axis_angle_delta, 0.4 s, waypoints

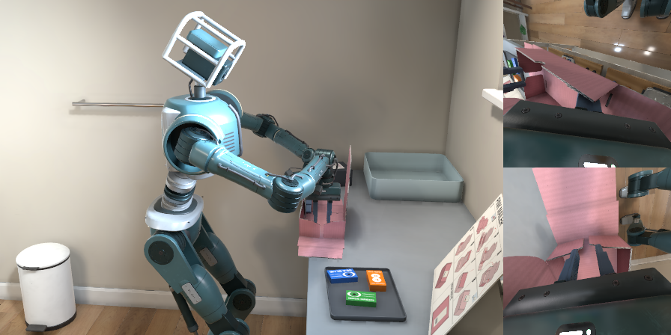R 435 -46 874, 0 1 -100, -100 -1 0, 31. L 389 146 825, -3 -63 -77, 7 77 -63, 0. Base. Camera 389 -1756 1599, -10 95 -31, 99 11 0

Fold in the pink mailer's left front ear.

right position: 0.0 0.0 -0.7; rotation: -0.02 0.99 0.13 0.3; gripper: 3.2
left position: 0.4 0.5 -0.1; rotation: -0.56 0.73 0.38 0.1; gripper: 0.0
base: 0.0 0.0 0.0
